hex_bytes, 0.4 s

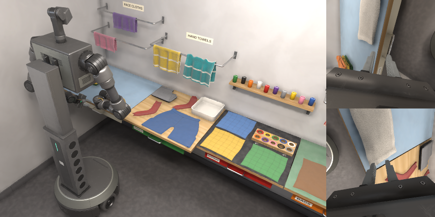R -339 1251 1708, 31 81 50, 47 -59 66, 26. L -597 1289 1781, 51 66 55, -38 75 -54, 30. Base. Camera 2112, 2 60 80, 100 -3 0

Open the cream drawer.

800800800800800800C2D766A4CA3AA04890830BA4800800800
